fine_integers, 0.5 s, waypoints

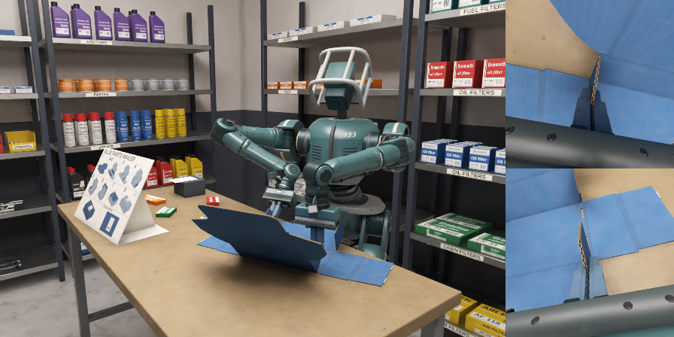R 427 -117 852, 77 -2 -64, -2 -100 0, 2. L 623 124 869, 0 1 -100, -1 -100 -1, 2. Base. Camera 1593 477 1303, -85 -48 -20, -49 87 -1
42737,-11700,85215,28334,-219,13317,233,62293,12435,86913,-31292,115,61,227,0,0,0

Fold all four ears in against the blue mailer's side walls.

43729,-11830,85615,29306,-165,11027,26,62021,12511,86713,-31199,172,-559,28,-54,34,-2
